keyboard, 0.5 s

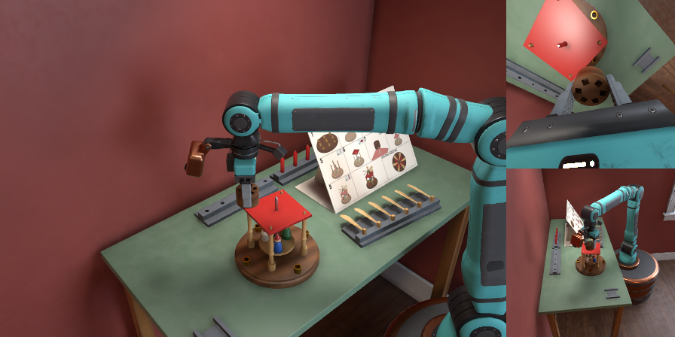R -40 706 936, 0 100 0, -4 0 -100, 57. Camera 961, -2 56 83, 100 4 0

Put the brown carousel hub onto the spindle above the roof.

> d50 f13 w26 e3 x10
